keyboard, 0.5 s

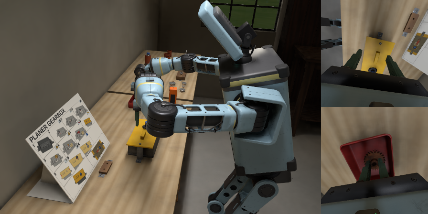R -102 785 1694, -1 100 0, 99 1 -17, 21. L -37 634 1123, -1 100 0, -99 -1 17, 70. Base. Camera 815, 2 44 90, 100 -4 0

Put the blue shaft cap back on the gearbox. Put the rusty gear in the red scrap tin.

R> x21 L> r7 s44
